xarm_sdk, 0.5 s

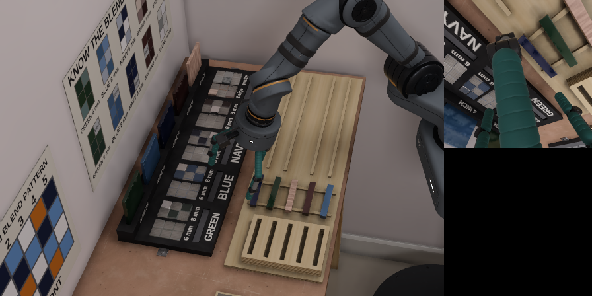R 572 -21 72, 25 -8 -96, -93 26 -26, 128. Base. Camera 562 1156 1309, 3 -71 -70, -100 2 -6
arm.set_servo_cartesian([572.1, -20.7, 72.4, -164.7, -0.7, -105.5])
arm.set_gripper_position(849)
base.move(0.0, 0.0, 0.0)

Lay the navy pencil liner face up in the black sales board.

arm.set_servo_cartesian([564.4, -18.4, 60.2, -165.2, -0.4, -106.2])
base.move(0.0, 0.2, 0.0)
